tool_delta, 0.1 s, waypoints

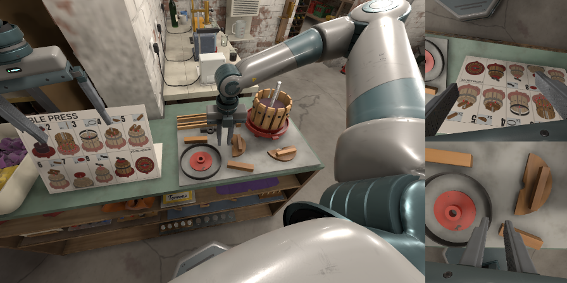R 46 484 408, 0 100 0, 100 0 4, 26. L -333 275 277, 0 100 0, -90 0 -44, 128. Base. Camera 609, 0 76 65, 100 0 0

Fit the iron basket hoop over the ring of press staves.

R487491545500500495500 L500499500500500500500 B500500500
